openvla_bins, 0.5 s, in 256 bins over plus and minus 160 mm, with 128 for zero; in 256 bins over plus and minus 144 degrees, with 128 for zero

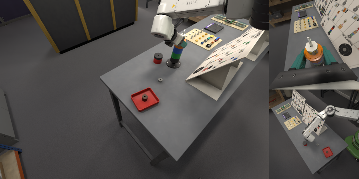R 257 -267 674, 65 -2 76, 58 66 -48, 55. Base. Head -36 54. Camera 546, 0 -59 -81

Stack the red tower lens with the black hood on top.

128 128 128 128 128 128 194 128 128 128 128 128
